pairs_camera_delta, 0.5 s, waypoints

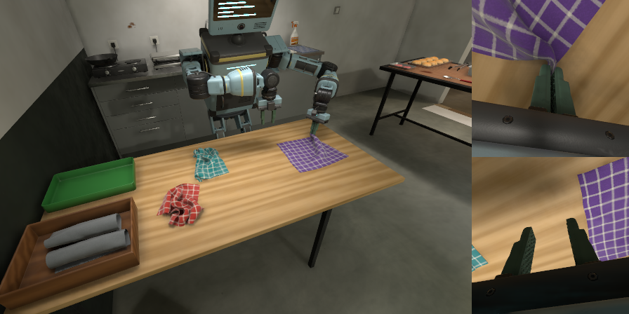R 158 -177 1112, 5 81 59, 98 -14 12, 40. L 431 -137 1263, -10 86 50, -63 -44 63, 3. Base. Camera 681, -4 -81 -59

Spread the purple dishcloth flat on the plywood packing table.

R: position x=+0 y=+0 z=+0 | L: position x=+5 y=-27 z=+45 rotation rx=+0.1 ry=-0.1 rz=+0.1 | base forward=+0 left=+0 turn_left=+0.0
